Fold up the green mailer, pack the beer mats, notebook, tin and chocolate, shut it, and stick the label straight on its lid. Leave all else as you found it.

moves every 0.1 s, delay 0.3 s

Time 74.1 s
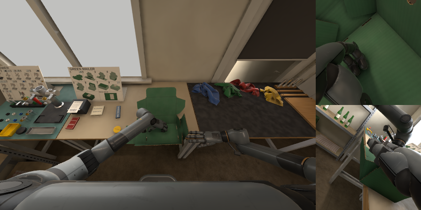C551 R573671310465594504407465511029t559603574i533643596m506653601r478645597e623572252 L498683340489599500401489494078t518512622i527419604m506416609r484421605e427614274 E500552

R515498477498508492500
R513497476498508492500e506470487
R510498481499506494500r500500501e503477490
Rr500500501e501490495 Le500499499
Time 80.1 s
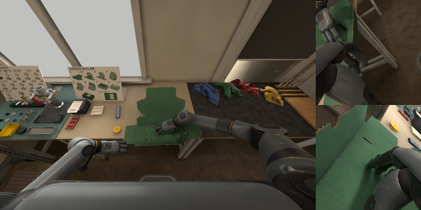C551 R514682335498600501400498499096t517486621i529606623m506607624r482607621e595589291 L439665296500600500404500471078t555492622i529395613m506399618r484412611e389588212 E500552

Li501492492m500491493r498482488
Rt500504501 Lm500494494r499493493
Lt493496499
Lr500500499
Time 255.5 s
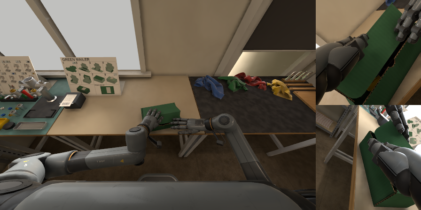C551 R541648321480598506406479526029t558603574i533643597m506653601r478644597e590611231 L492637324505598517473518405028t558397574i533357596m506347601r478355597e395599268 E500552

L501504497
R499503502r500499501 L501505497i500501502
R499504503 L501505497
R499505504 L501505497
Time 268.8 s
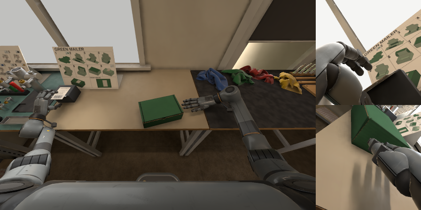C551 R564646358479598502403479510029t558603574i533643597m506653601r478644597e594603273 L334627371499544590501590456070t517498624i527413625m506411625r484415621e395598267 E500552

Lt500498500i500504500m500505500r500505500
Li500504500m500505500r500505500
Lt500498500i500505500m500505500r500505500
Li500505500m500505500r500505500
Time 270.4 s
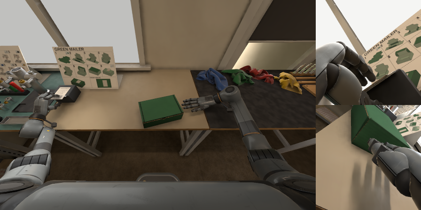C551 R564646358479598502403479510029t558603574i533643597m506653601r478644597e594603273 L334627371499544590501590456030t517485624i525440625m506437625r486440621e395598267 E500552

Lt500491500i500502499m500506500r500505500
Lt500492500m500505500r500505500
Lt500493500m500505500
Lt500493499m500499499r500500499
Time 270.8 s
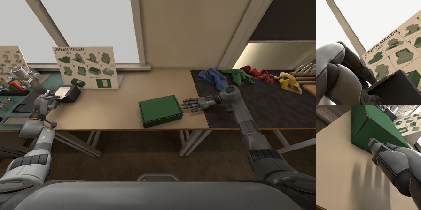C551 R564646358479598502403479510029t558603574i533643597m506653601r478644597e594602273 L334626371499544590501590456015t517476624i524444626m506443624r487445621e395598267 E500552

Lt500493500r500499500
Lt500494500r500499500
Lt500495500
Lt500494500
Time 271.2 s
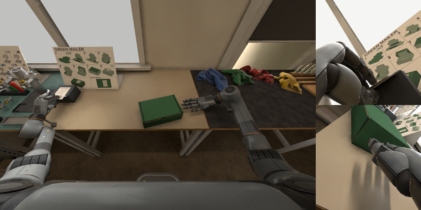C551 R564646358479598502403479510029t558603574i533643597m506653601r478644597e594603273 L334626371499544590501590456007t517467624i524444625m506444625r487446621e395598267 E500552

Lt500494500
Lt500498499i500502499r500501500
Lt501493497i499506498m500502499r500502499
Lt501488495i499510497m500504499r500504498
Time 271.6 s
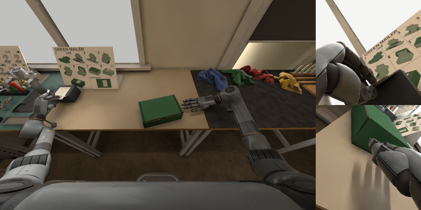C551 R564645358479598502403479510029t558603574i533643597m506653601r478644597e594603273 L334627371499544590501590456002t517462624i524443625m506443624r487445621e395599267 E500552

Lt502485494i499510496m500504498
L500499500i499510496
L499497500
L500495500
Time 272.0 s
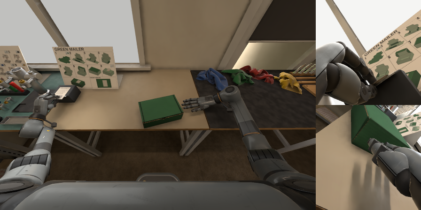C551 R564646358479598502403479510029t558603574i533643597m506653601r478644597e594603273 L334626371499543590501590457000t517459623i524445625m506444624r487446621e395598267 E500552

L500493499t501488496m500503499
L500492498
L500491497t502489496
L500492497m500504499r500501500
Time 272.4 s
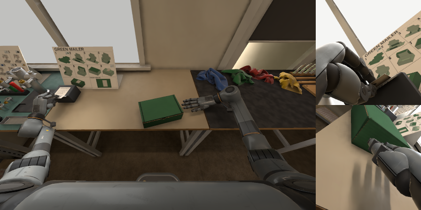C551 R564646358479598502403479510029t558603574i533643597m506653601r478644597e594602273 L334624371499544590501590456000t517458622i524445624m506445624r487447620e395599264 E500552

hold
hold
hold
hold
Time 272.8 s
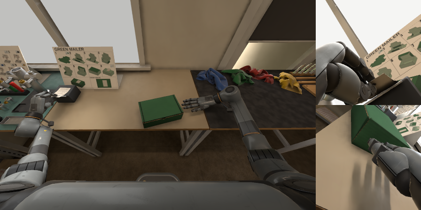C551 R564645358479598502403479510029t558603574i533643597m506653601r478644597e594603273 L334621370499544590501590456000t517458622i524446624m506444624r487448620e394600262 E500552

L500499500
R500497500e500497500 L500496500e500497501
R500491500e500491500 L500491500e500491501
R500485500e500485500 L500485500e500484501
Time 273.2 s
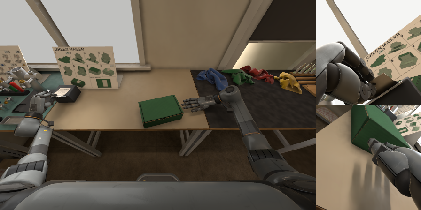C551 R564646358479598502403479510029t558603574i533643597m506653601r478644597e594603273 L334621370499544590501590456000t517458622i524446624m506445624r487448620e394600262 E500552

R500480499e500481500 L500479499e500481499
R500475499e501479500 L500475499e499480497
R500475500e501479500 L500476500e499480497
R500478500e501479500 L500478500e500480499
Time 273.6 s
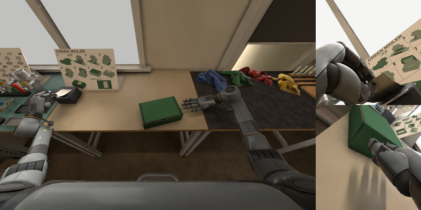C551 R564645358479598502403479510029t558603574i533643597m506653601r478644597e594602273 L334621370499544590501590456000t517458622i524446624m506445624r487448620e394600261 E500552

R500480500e500480500 L500480500m500505497e500480500
R500481500e500480500 L500480500e500480500
R500480500e500480500 L500480500e500480499
R500479500e500480500 L500480499e500480499
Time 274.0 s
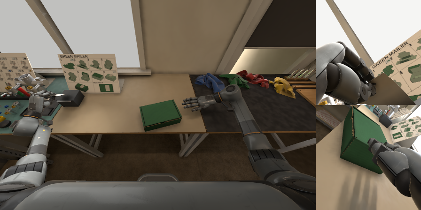C551 R564644358480598502403479510029t558603574i533643597m506653601r478644597e595602273 L334620370499544590501590456000t517458622i524446624m506445624r487448620e394600261 E500552

R500480500e500480500 L500480499e500480500
R500481500e500480500 L500480500e500480501
R500480500e500480500 L500480501e500480501
R500480500e500480500 L501480500e500480500
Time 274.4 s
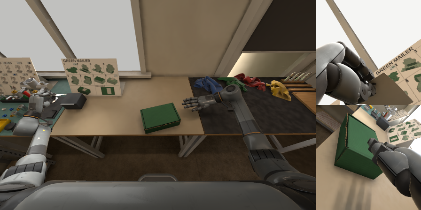C551 R564644358479598502403479510029t558603574i533643597m506653601r478644597e595602273 L334620370499544590501590456000t517458622i524446624m506445624r487448620e394600260 E500552

R501480500e499480500 L500480500e500479500
R500481499e499480500 L500481499e500479501
R500485500e499480500 L500484500e501479504
R500491500e499485500 L500490500e501484504
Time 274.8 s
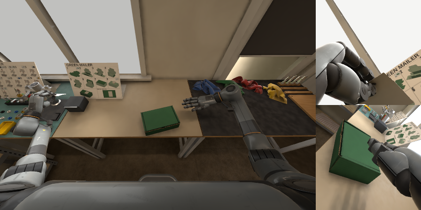C551 R564644358479598502403479510029t558603574i533643597m506653601r478644597e595602273 L334620370499544590501590456000t517458622i524446624m506445624r487448620e394600260 E500552

hold
hold
R500499500
hold
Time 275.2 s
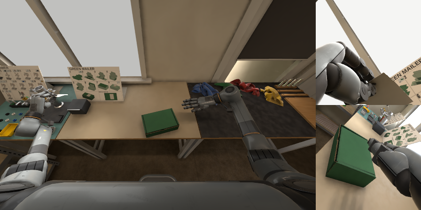C551 R564646358479598502403479510029t558603574i533643597m506653601r478644597e594603273 L334622370499544590501590456000t517458622i524446624m506445624r487448620e394599262 E500552

hold
hold
Le495497495
L500499500e490493490
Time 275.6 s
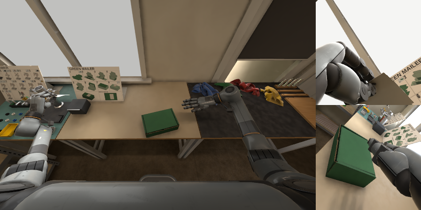C551 R564646358479598502403479510029t558603574i533643597m506653601r478644597e594602273 L334621370499544590501590456000t517458622i524446624m506445624r487448620e394599262 E500552

Le488491489
Le488490490
Lt502491497i499509497e488489491
L500499500500500501500e488488493
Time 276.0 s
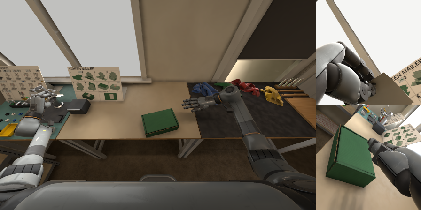C551 R564646358479598502403479510029t558603574i533643597m506653601r478644597e595602273 L334621370499544590501590456000t517458622i524446624m506445624r487448620e391597258 E500552

Le488486494
Le487484495
Le488483497
Le489483499
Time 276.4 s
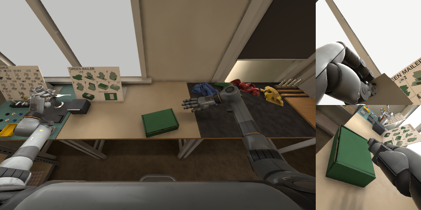C551 R564646358479598502403479510029t558603574i533643597m506653601r478644597e594602273 L334622370499544590500590456000t517458623i524447624m506445624r487448620e385592255 E500552

L500499501e489482502
L507500500e490485496
L528504497e493493477
L548507494
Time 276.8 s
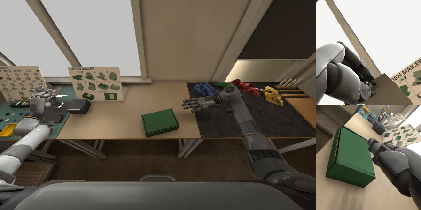C551 R564646358479598502403479510029t558603574i533643597m506653601r478644597e594602273 L334622370499543590501590457000t517458623i524447624m506445624r487448620e381584255 E500552

L556505493
L557505493
L557506494
L556507494e514518476
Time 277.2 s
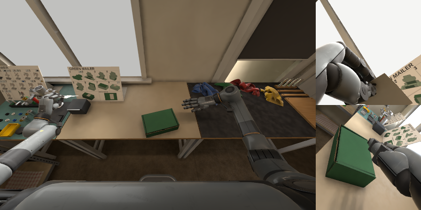C551 R564646358479598502403479510029t558603574i533643597m506653601r478644597e595602273 L351624368499544590501590456000t517458623i524447624m506445624r487448620e380584242 E500552

L555507494e516519479
L556507493e521522481
L556506493e525524483
L556506493e528524484
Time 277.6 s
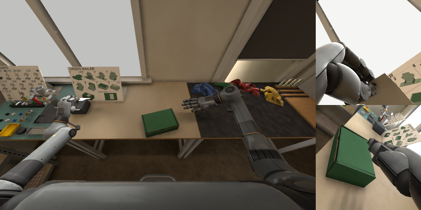C551 R564645358480598502403479510029t558603574i533643597m506653601r478644597e595602273 L379627365498544590501590456000t517458623i524447624m506445624r487448620e386593231 E500552

R500501500 L556507494
R500502501 L556508494500500500500
R499505503 L556507493500499500500
R498507504500499500500 L556506492500498500500
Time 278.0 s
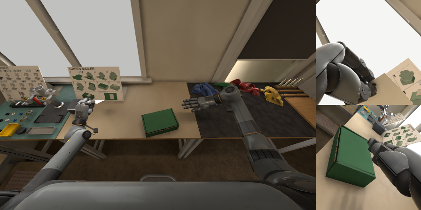C551 R564646358479598502403479510029t558603574i533643597m506653601r478644597e594602273 L404630362498544590501590456000t517458623i524447624m506445623r487448620e399604224 E500552

R498508504500498500500 L557505493500498500500e544517490
R498508505 L557506493500498500500e541513493
R497508505500499501500 L556507493500498500500e538509494
R497508505500499501500 L556505494500498500500e530506497
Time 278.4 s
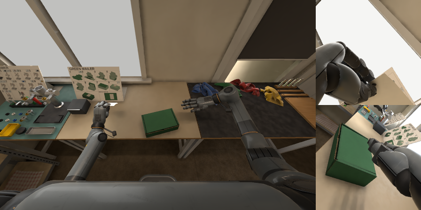C551 R564649359479598502403479508029t558603574i533643597m506653601r478644597e593602275 L428633359495544590502590456000t517459623i524447624m506445623r487448620e419614219 E500552

R498507505500499500500 L556505494500498500500e515504502
R498508505500499500500 L556506493500498500500e503503508
R497508505500498500500 L556507493500498500500e499504513
R497508505 L554507493500498500500e502505517
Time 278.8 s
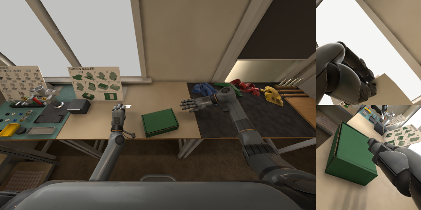C551 R563652361478598501403478507029t558603574i533643597m506653601r478644597e591602279 L453635356492543590504590457000t517459623i524447624m506445623r487448620e432617218 E500552

R498510505500499500500 L550505495500497500500e505506521
R498510506501499500500 L548504496500496500500e505507526
R497511507501498500500 L545505496500495500500e505507531
R497511507 L544505496499495500500e507506535
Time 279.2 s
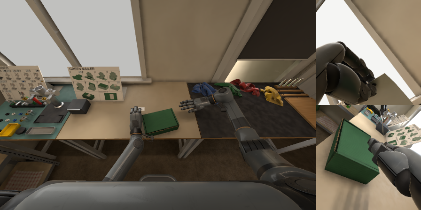C551 R562656363478598500403478505029t558603574i533643597m506653601r478644597e589601282 L474637353488543589505590457000t517459623i524447624m506445623r487448620e433619225 E500552

R497511507500499500500 L544505496499495500500e512504537
R497511506500498500500 L544505496500495500500e523503531
R497511506500498500500 L543505496500495500500e535501520
R498509505 L538503496500495499500e536499512
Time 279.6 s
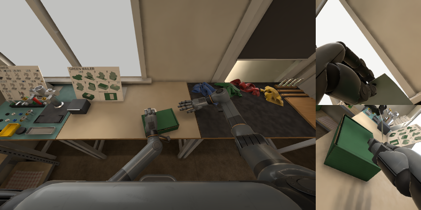C551 R561661366478597501403478502029t558603574i533643597m506653601r478644597e586599287 L493639351481544588509590457000t517459623i524447624m506445623r487448620e437622240 E500552

R498505503500499500500 L522501497
R499501501 L507500498499500500500
hold
L498500500
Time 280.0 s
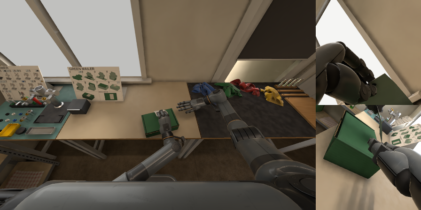C551 R559665368477597500403477500029t558603574i533643597m506653601r478644597e582596293 L508641350475543587512590458000t517459623i524447624m506445623r487448620e449621246 E500552

hold
hold
R501500500
hold
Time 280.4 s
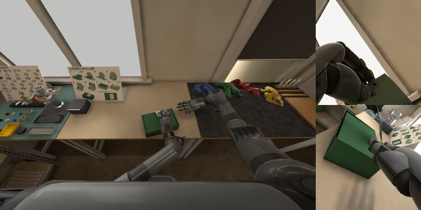C551 R560664369478597500403478500029t558603574i533643597m506653601r478644597e582596293 L508641350476544586512590458000t517459623i524447624m506445623r487448620e450621246 E500552

hold
R493500499 L501507498500499500500
R486501498500499500500 L503514496
R484502497500498500500 L504516494e501499509
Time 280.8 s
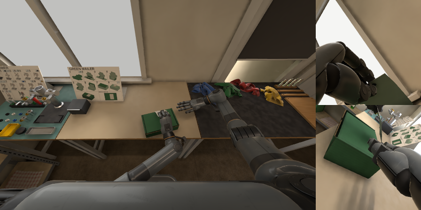C551 R560664368478597500403478500029t558603574i533643597m506653601r478644597e582596293 L508641350476544586512590458000t517459623i524447624m506445623r487448620e450621246 E500552

R484502497500498500500 L503515494e498499513
R484502498 L502515493e500500508
R485502498500499500500 L501514493e503500502
R487502497 L502512493e503500503
